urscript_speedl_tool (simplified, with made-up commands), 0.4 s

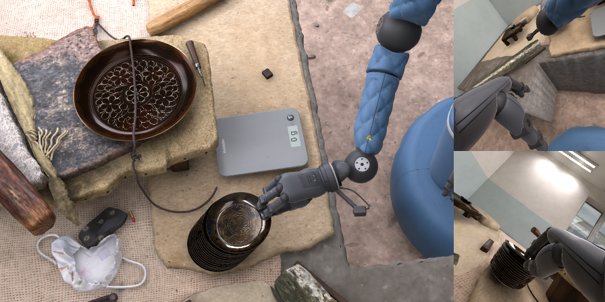R -13 1309 601, -68 71 -19, -68 -71 -19, 0, tips 16 42 122, 24 54 124, 6 54 124, -13 40 62. L 419 1309 676, 4 100 6, 63 -7 77, 96, tips 17 13 122, 29 -106 123, 6 -107 125, -18 -107 121. Camera 1420, -7 86 50, 100 8 0

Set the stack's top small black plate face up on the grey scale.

right: speedl(in_tool([0.000, 0.039, -0.046, -0.56, 0.00, -0.01]), a=5)
right: rq_move(255)
right: set_thumb([0.000, -0.002, 0.003])
right: set_index([0.000, -0.003, 0.001])
right: set_middle([0.000, 0.000, 0.000])
right: set_ring([0.000, 0.001, -0.008])
left: speedl(in_tool([0.000, 0.000, 0.000, 0.00, 0.00, 0.00]), a=5)
left: rq_move(0)
left: set_thumb([0.000, 0.000, 0.000])
left: set_index([0.000, 0.000, 0.000])
left: set_middle([0.000, 0.000, 0.000])
left: set_ring([0.000, 0.000, 0.000])
